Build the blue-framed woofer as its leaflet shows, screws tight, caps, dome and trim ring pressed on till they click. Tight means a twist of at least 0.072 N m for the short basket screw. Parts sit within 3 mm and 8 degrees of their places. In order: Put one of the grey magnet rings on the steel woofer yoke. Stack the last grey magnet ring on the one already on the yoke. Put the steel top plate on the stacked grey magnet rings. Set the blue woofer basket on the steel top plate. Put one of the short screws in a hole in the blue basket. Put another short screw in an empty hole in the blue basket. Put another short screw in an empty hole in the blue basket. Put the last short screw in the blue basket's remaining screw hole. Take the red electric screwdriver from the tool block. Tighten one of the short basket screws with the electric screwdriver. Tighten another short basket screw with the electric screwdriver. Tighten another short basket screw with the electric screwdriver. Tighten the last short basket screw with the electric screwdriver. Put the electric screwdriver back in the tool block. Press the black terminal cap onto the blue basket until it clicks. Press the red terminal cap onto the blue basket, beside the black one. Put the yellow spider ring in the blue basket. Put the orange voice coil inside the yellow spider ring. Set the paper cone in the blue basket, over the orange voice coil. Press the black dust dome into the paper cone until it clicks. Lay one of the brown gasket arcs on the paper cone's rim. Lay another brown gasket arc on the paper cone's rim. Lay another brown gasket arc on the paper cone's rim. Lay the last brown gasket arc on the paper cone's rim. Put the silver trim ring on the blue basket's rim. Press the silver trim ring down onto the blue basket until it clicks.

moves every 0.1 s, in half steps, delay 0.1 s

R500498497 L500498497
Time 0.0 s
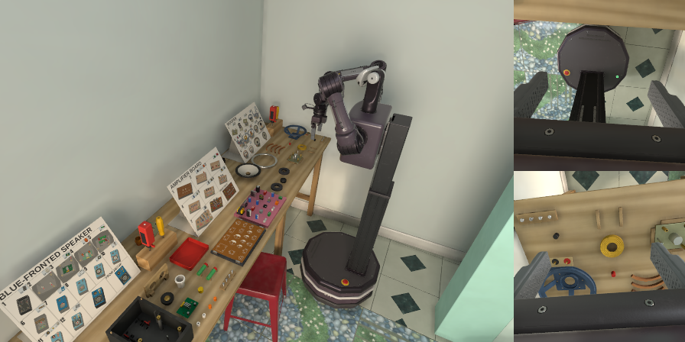C535 R616730746500600500454500411110e686640730 L589713652500600500546500589110e582614578

B500505500
B500518500
L499500493 B500530500
B500532500
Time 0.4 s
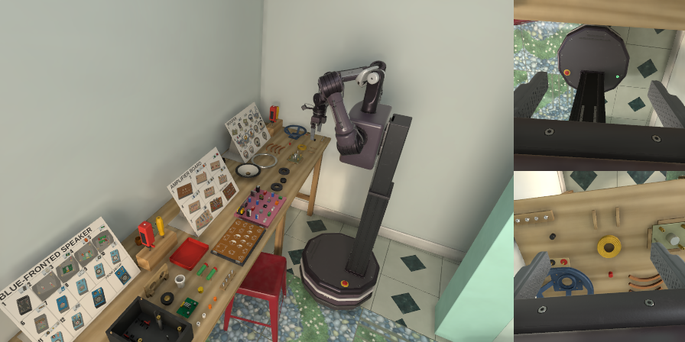C535 R614731743500600499454499411110e685640727 L588713650500600499546501589110e580614575

B500522500
hold
hold
hold
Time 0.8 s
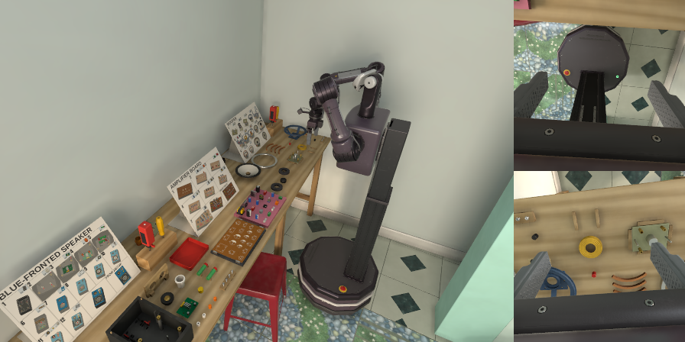C535 R608729732501600501454501411110e680640718 L582713638500600501546499589110e575614566

hold
hold
hold
hold
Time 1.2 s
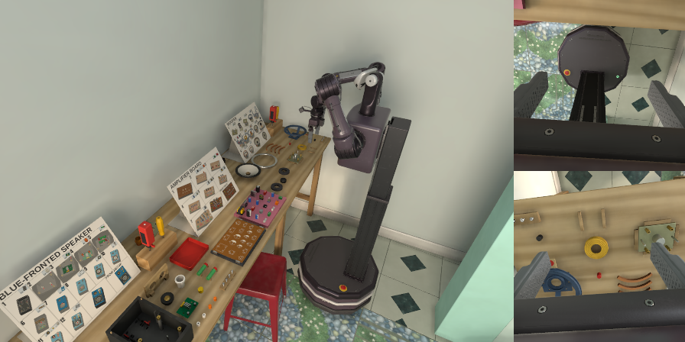C535 R610730735500600500454500411110e681640719 L584713642500600499546501589110e576614567

hold
R505502503
hold
hold
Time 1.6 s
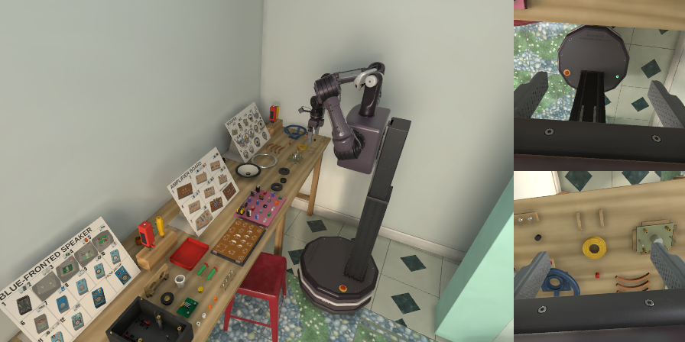C535 R610730735500600500454500411110e680640719 L584713641500600500546500589110e576614567

R501496494
R502498496498502501500
R506502501498506504500
R511506504497506505500
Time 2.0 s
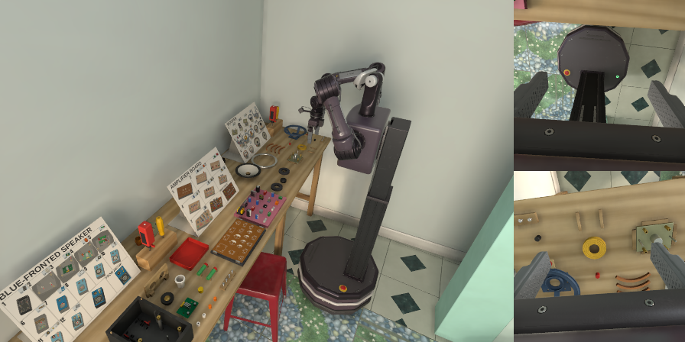C535 R610730735499600499453499412110e681641719 L583713641500600500546500589110e576614567

R514508504495508507500
R511510504494510508500
R510514500492510509500
R507518496491510508500
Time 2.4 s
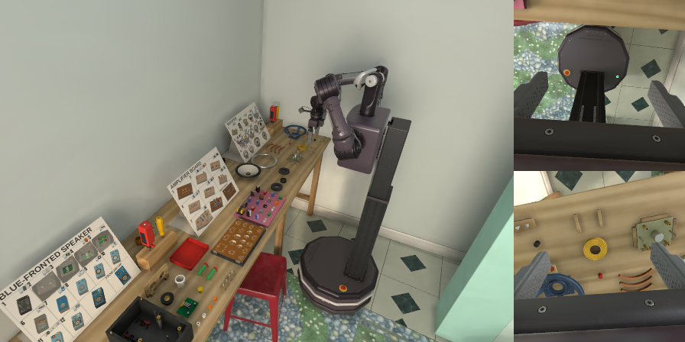C535 R613733736494600495447492415110e687646720 L584713641500600500546500589110e576614567

R506522492489510509500
R503526487486510511500e528546508
R496530483485508513500e523556512
R489534478485506513500e514562514
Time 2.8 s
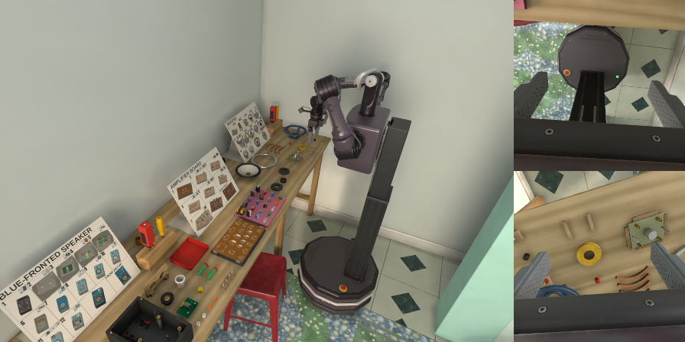C535 R613738735485598486442479421110e693654721 L584713641500600500546500589110e576614567

R482536468483504511500e510564515
R470536457483500511500e504570517
R462536448483496511500e492574519
R454534442483494511500e480572519
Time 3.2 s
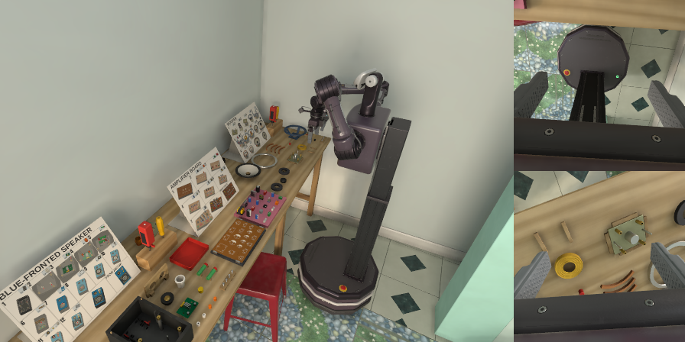C535 R608747727476593473443464426110e695668724 L584713641500600500546500589110e576614567

R448530434483490511500e470566520
R443526428485486510500e461566522
R439520423486482509500e447560523
R438514419488480507500e438548520
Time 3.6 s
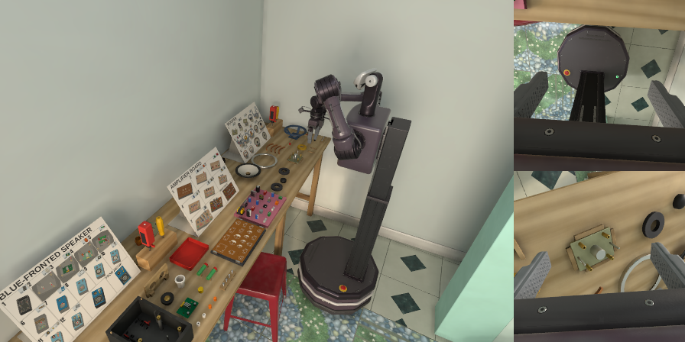C535 R596754713472587459453451427110e689683729 L584713641500600500546500589110e576614567

R440508418492478506500e430536519
R446506415498474504500e425526516
R451502419503472503500e418514513
R456502425505472503500e418500511
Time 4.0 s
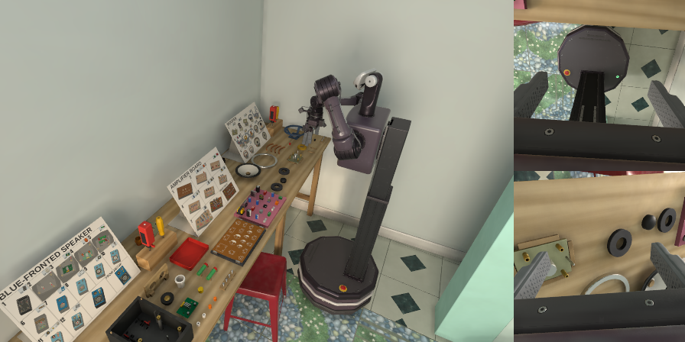C535 R583756695478584451469446421110e674691732 L584713641500600500546500589110e576614567

R462500433510472502500e417494506
R470500442513472500500e419482502
R476500452516472500500e419470499
R481500464520474499500e427466493
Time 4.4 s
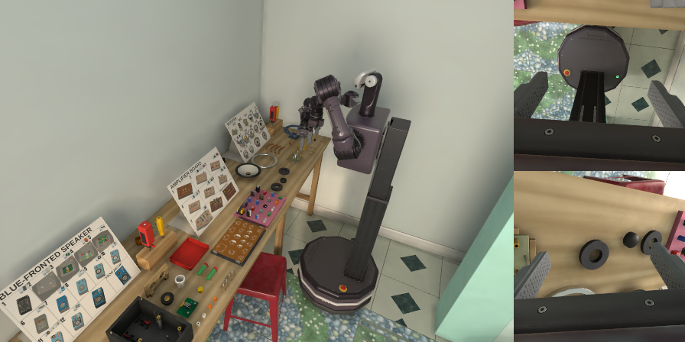C535 R575757681488588454488453413110e656690734 L584713641500600500546500589110e576614567

R485500476522476498500e427458490
R489502486523478499500e439450486
R492500496526482500500e446452485
R494498505524484498500e452454483
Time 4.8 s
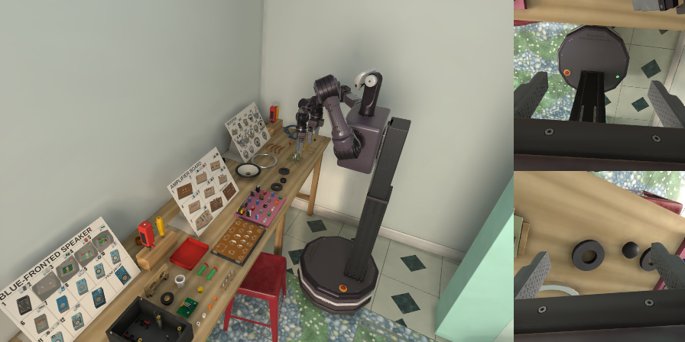C535 R571758677496595468504468405110e641680732 L584714641500600500546500589110e576614567

R493496511524486498500e456450482
R496496517524488498500e463452481
R495494519523490499500e468458480
R497494521520492499500e475464482
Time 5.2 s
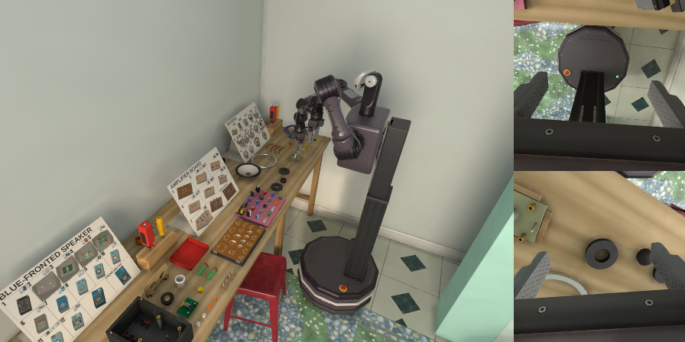C535 R570757681499599486514486402110e632670728 L584713641500600500546500589110e576614567

R497494521517494499500e479468484
R496494517513494500500e483476486
R497494513511496501500e487480487
R499494508508498501500e490488490
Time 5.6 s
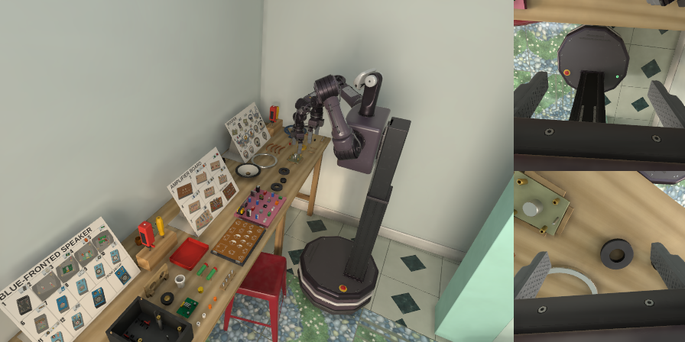C535 R569756685500600497519497402110e628663725 L584713641500600500546500589110e576614567

hold
R502498499
hold
hold
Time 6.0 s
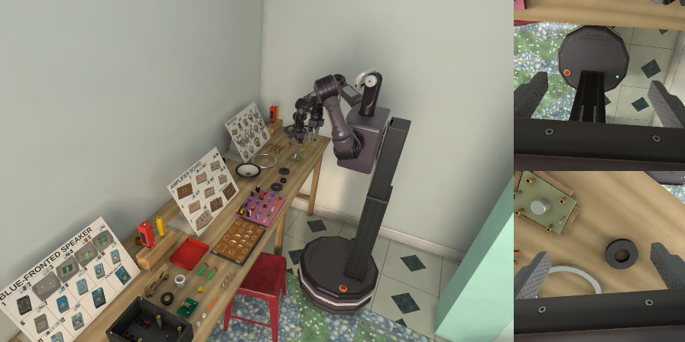C535 R569755686500600500519500402110e627661724 L584713641500600500546500589110e576614567

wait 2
R502498496
R501496494
hold
R502498496
hold
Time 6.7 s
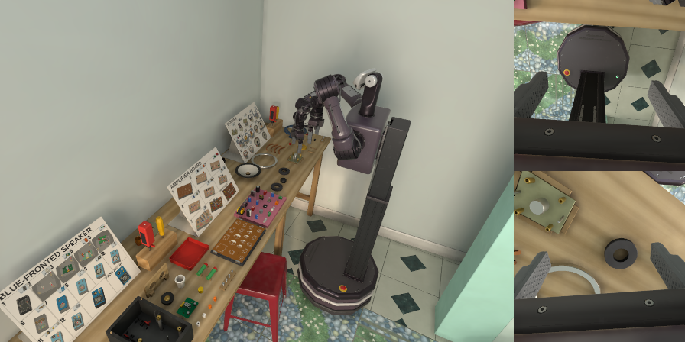C535 R569755686500600500519500402110e627661724 L584713641500600500546500589110e576614567

hold
R483512486500488500480
R467526473500476500500
R459532466502470499500
R459532466502468499500
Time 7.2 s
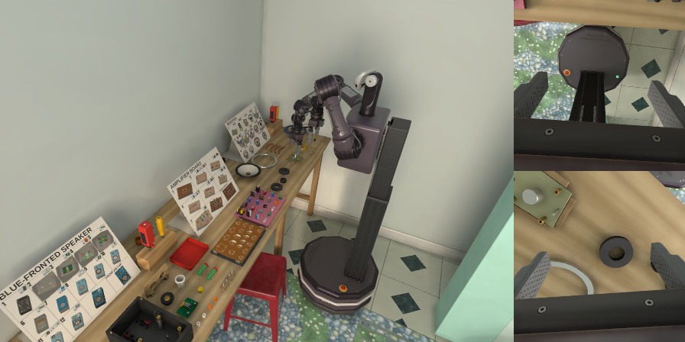C535 R565758683500600500528500404110e622662721 L584713641500600500546500589110e576614567

R462534467500470500500e451510465
R465536470500470503500
R466538471500470503500 L503498497
R468542474501472502500
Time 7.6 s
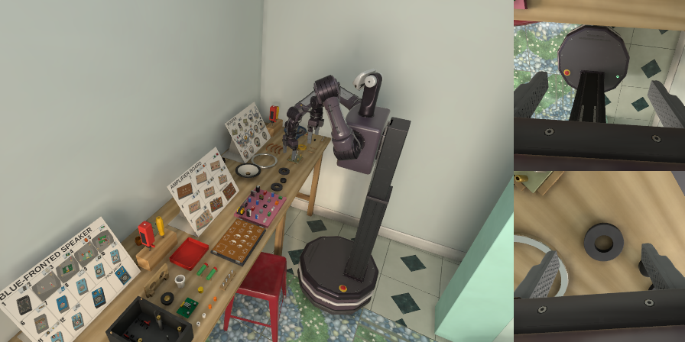C535 R556766676501600500550500413090e611665714 L583713641500600500546500589110e576614567

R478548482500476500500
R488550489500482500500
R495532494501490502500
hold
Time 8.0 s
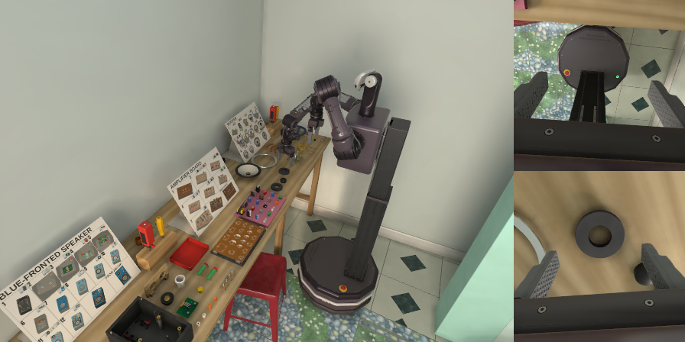C535 R551777672501600500565499424090e604670708 L583713641500600500546500589110e576614567

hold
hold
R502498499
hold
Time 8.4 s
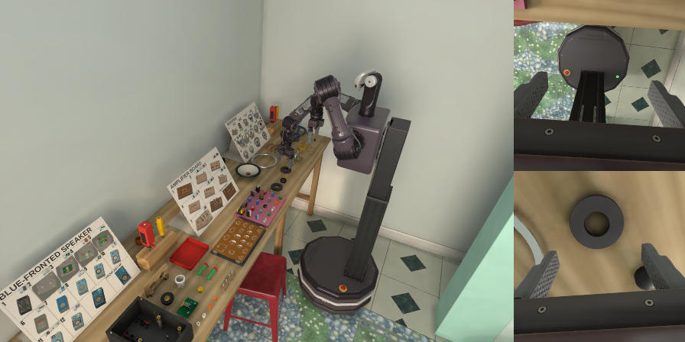C535 R551778672500600501566500425090e604671708 L584713641500600500546500589110e576614567

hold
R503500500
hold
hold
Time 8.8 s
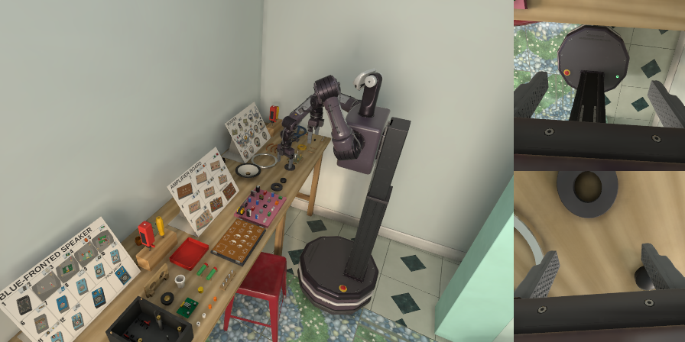C535 R551778672500600501566500425090e604671708 L583713641500600500546500589110e576614567

R502498499
hold
R509492508
R523480525
R537474539e538476533
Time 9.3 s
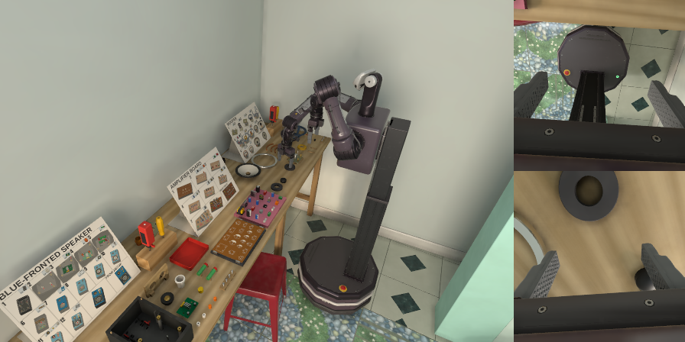C535 R552777674500600501566500425090e604671709 L583713641500600500546500589110e576614567

R545476548e547474539
R541494544497498500500
R530522530
R516532516
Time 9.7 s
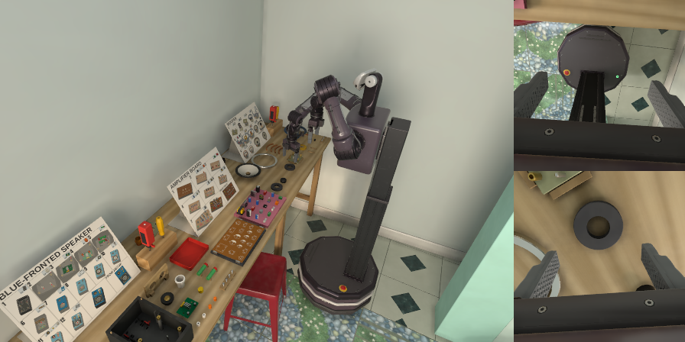C535 R560775684500600499567500425090e614667717 L584713641500600500546500589110e576614567

hold
R500502497
hold
hold
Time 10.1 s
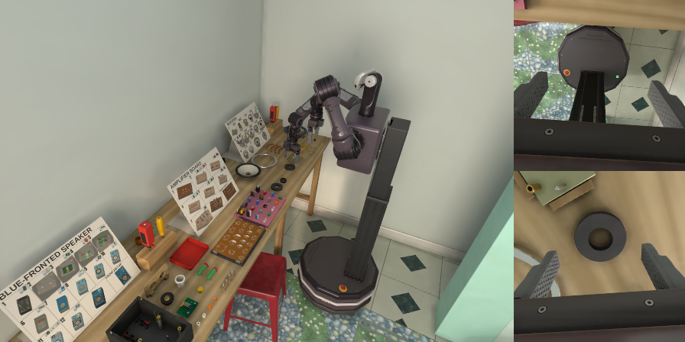C535 R561778685500600499567499425090e615669718 L583713641500600500546500589110e576614567

hold
R502532499503502500500
R500566497
R502566496
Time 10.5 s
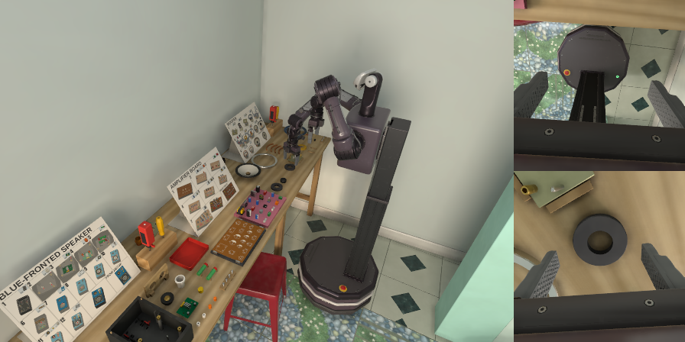C535 R562783685500600500566500425090e614671718 L584713641500600500546500589110e576614567

R502546499e484522490
R503524500e492512494
Re496506498 Le498502501
hold
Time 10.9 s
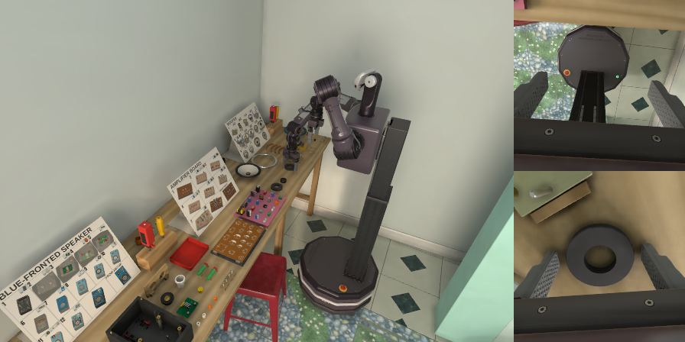C535 R562793685500600500566500425090e611677716 L584714641500600500546500589110e576614567

hold
hold
hold
R500498497500500500470
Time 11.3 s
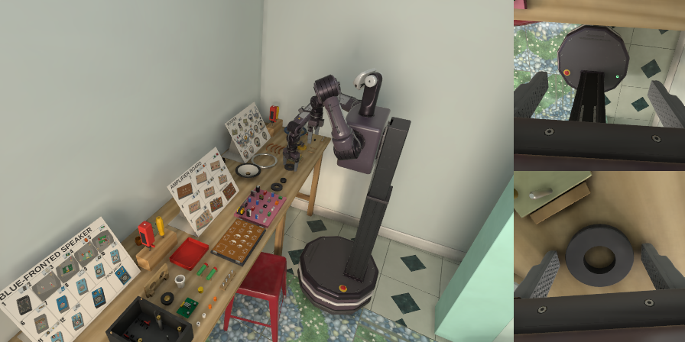C535 R562792685500600500566500425090e611677716 L584713641500600500546500589110e576614567

hold
hold
R502498499
hold
hold
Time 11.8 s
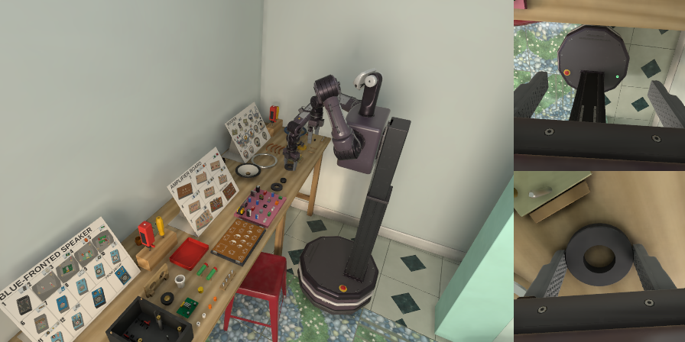C535 R562792685500600500566500425070e611677716 L584713641500600500546500589110e576614567

R502494499
R502486499
R503464503500496500500
R507436512500492500500
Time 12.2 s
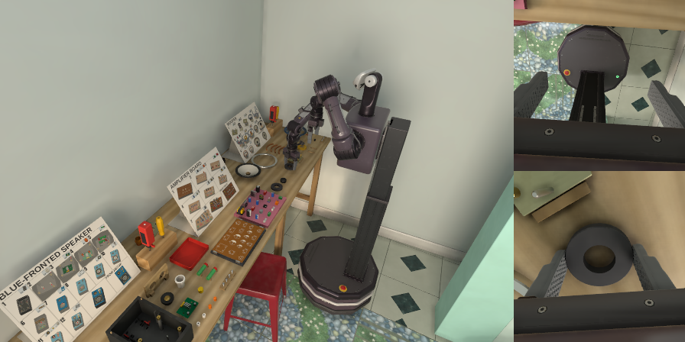C535 R562790685500600500566500425070e611676716 L583713641500600500546500589110e576614567

R515422531500490500500
R527428558500488500500
R537446579500486500500e572480539
R541468591500486500500e572494537
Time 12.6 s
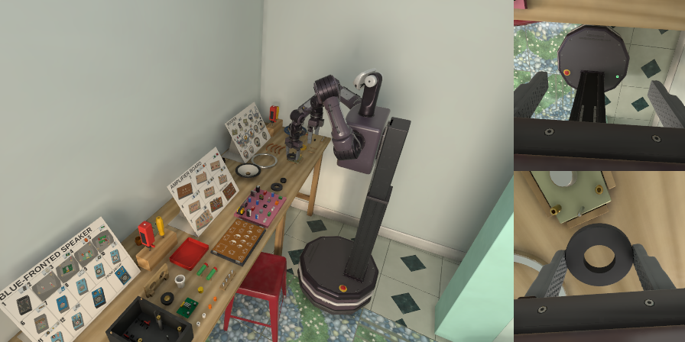C535 R566775695500600500573500431070e621667722 L584713641500600500546500589110e576614567

R539496585500488500500e562516531
R531530565500490500500e539532522
R519538539502492499500
R506518513
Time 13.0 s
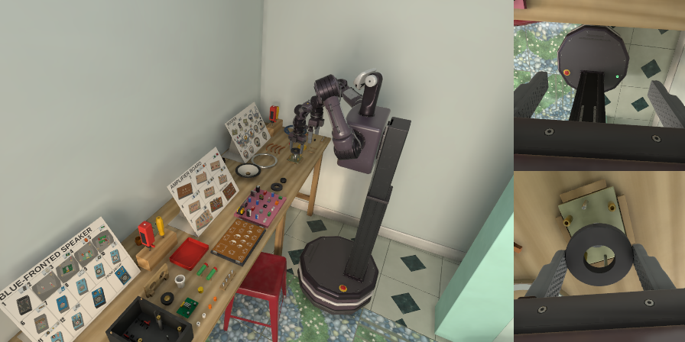C535 R573778712500600500578500438070e635670729 L584713642500600500546500589110e576614567

R500500500
hold
hold
hold
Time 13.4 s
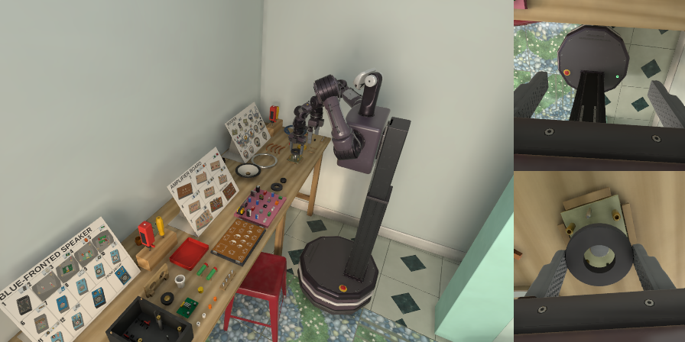C535 R573779713500600500579500439070e635671729 L584713641500600500546500589110e576614567

R500512497
R499528496e493526501
R501534494e493538501
R502532499
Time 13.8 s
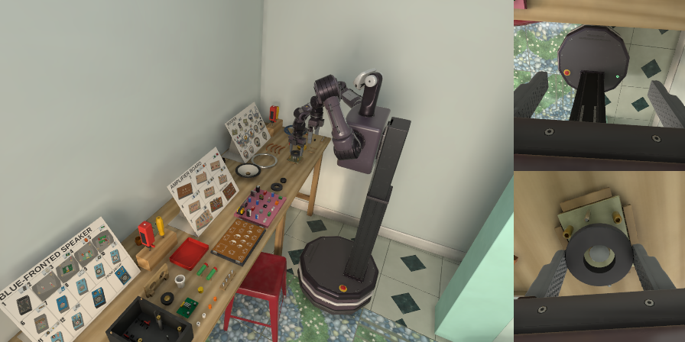C535 R573783713500600500579500439070e634674729 L584713641500600500546500589110e576614567

R502530499
R500528497
R502516496
hold
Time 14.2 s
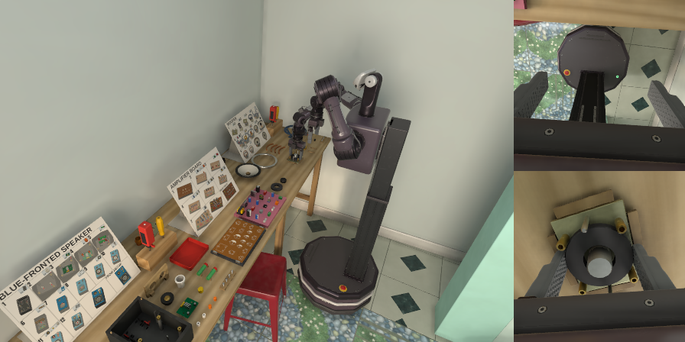C535 R573790713500600500579500439070e633679729 L584713641500600500546500589110e576614566

R502500499
hold
R502500499498500501520
hold
hold
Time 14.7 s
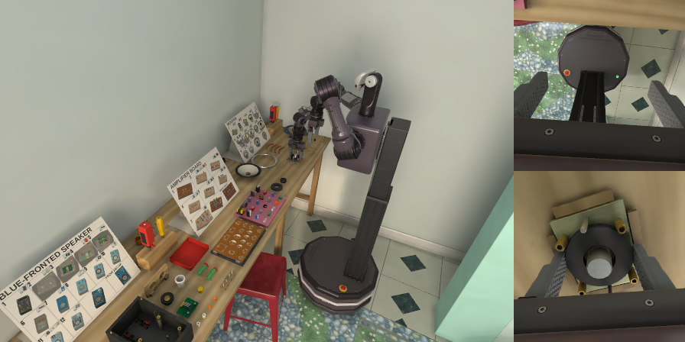C535 R573790712500600500579500439070e633679729 L584713641500600500546500589110e576614567

hold
hold
hold
hold
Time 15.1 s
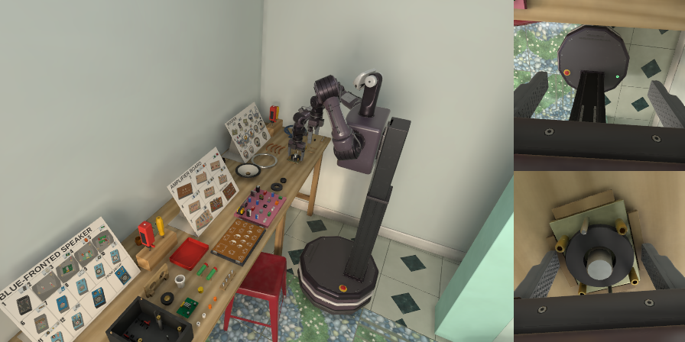C535 R573791713500600500579500439090e633679729 L584713641500600500546500589110e576614567

hold
R500496497
R500486497
R501472494
R491456476498494501500
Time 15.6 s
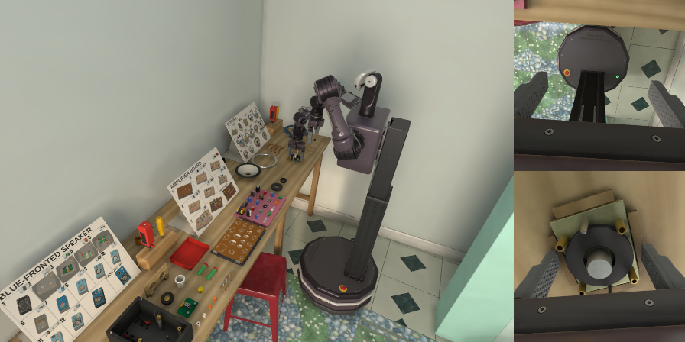C535 R573789713500600500579500439090e633679730 L584713641500600500546500589110e576614566

R480448454497488503500
R470454432495484504500e471480487
R462466417495482504500e454484479
R457476411494480502500
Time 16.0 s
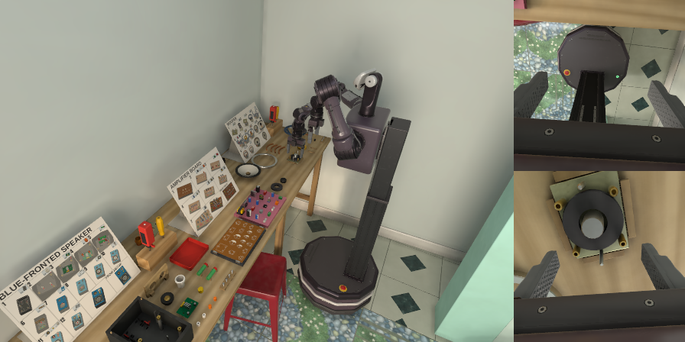C535 R569780704498600497583500445090e631675729 L584713641500600500546500589110e576614567

R459484409493482504500
R459486409493482504500
R460488408493482504500
R459486407493482504500e443498459
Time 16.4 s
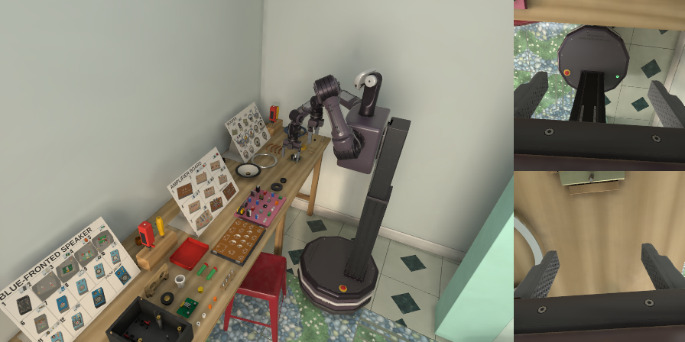C535 R560776684496600492591500458090e620674723 L583713641500600500546500589110e576614567

R459486407493482504500
R459486409494482502500
R460486408494482502500
R459488407491480502500
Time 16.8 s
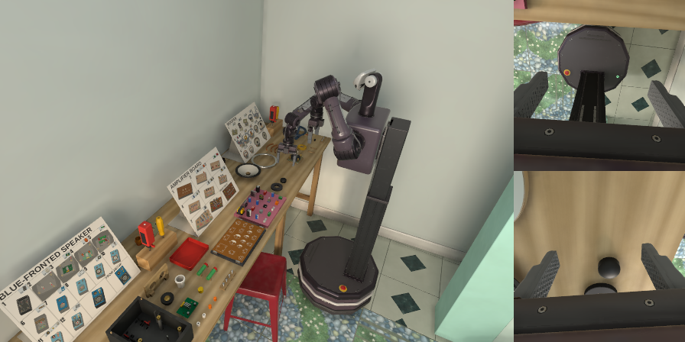C535 R550773664496599486596500470090e608674713 L584713641500600500546500589110e576614567

R460488408491482502500e450500440
R462492410493482504500
R461502413493482504500
R471526430493486501500
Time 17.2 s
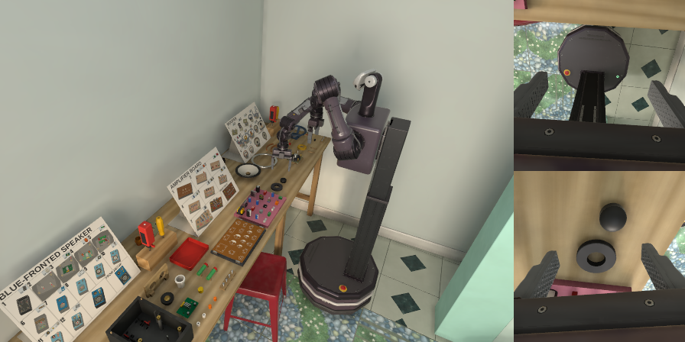C535 R541771644497598480599500485090e598675701 L583713641500600500546500589110e576614567

R482542453496488501500
R492532478
R498510494498498501500
hold
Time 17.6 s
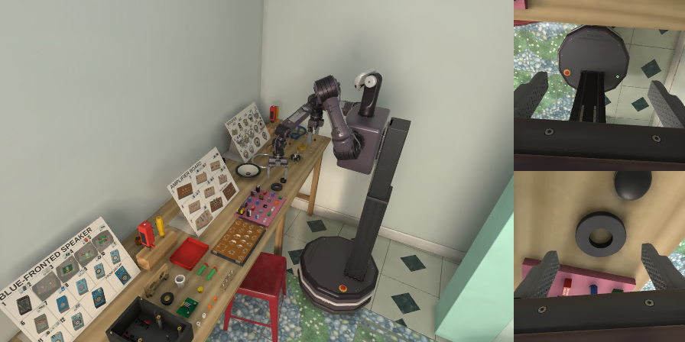C535 R536778632499597476600500494090e592680691 L583713641500600500546500589110e576614567

R504498502
R504504499
R506532492
R509562485
